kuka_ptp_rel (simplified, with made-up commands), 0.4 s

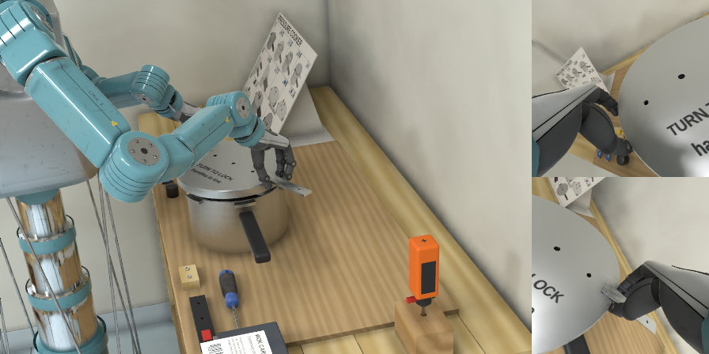R joints 32 45 -49 104 34 -59 26, 471 -215 181, 0 -3 -100, 93 37 -1, 15, tips 15 32 125, 18 62 126, 4 62 125. L joints 21 0 -58 100 -22 -108 79, 371 19 171, -1 2 -100, -87 -49 0, 60, tips 5 -11 123, 15 -88 125, 4 -83 125. Torso joints 478. Base. Camera 15 -1675 994, 26 85 -46, 94 -32 -7

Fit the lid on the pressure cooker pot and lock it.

R: PTP_REL {A1 -0.56, A2 -0.04, A3 -0.07, A4 -1.43, A5 0.86, A6 1.79, A7 -0.83}
R: GRIP(11.2)
L: PTP_REL {A1 0.06, A2 -0.58, A3 -0.30, A4 -1.71, A5 -0.25, A6 0.18, A7 0.12}
L: GRIP(58.0)
L: SET_thumb({thumb_x -0.1, thumb_y 1.3, thumb_z 0.1})
L: SET_index({index_x 0.1, index_y -1.1, index_z 0.0})
